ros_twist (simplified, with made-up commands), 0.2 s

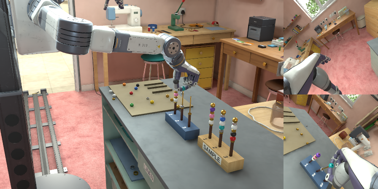R 521 -476 162, 0 0 -100, 96 29 0, 4, tips 18 33 106, 18 59 108, 7 45 65, -10 42 58, -22 41 52. L 500 375 385, 0 0 -100, -96 -29 0, 96, tips 15 12 123, 21 -106 124, 4 -106 125, -13 -107 122, -28 -104 102. Base. Camera -22 -1452 591, 33 87 -37, 93 -36 0

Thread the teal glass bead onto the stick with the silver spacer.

right_twist: {linear: {x: -0.001, y: -0.003, z: -0.011}, angular: {x: 0.00, y: 0.00, z: 0.00}}
right_gripper: {position: 0.000}
right_thumb: {thumb_x: -0.008, thumb_y: 0.001, thumb_z: 0.000}
right_index: {index_x: 0.001, index_y: -0.001, index_z: -0.005}
right_middle: {middle_x: 0.000, middle_y: 0.000, middle_z: 0.000}
right_ring: {ring_x: -0.005, ring_y: 0.004, ring_z: -0.005}
right_little: {little_x: 0.000, little_y: 0.000, little_z: 0.000}
left_twist: {linear: {x: 0.000, y: 0.000, z: 0.000}, angular: {x: 0.00, y: 0.00, z: 0.00}}
left_gripper: {position: 0.096}
left_thumb: {thumb_x: 0.000, thumb_y: 0.000, thumb_z: 0.000}
left_index: {index_x: 0.000, index_y: 0.000, index_z: 0.000}
left_middle: {middle_x: 0.000, middle_y: 0.000, middle_z: 0.000}
left_ring: {ring_x: 0.000, ring_y: 0.000, ring_z: 0.000}
left_little: {little_x: 0.000, little_y: 0.000, little_z: 0.000}
cmd_vel: {linear: {x: 0.000, y: 0.000}, angular: {z: 0.00}}
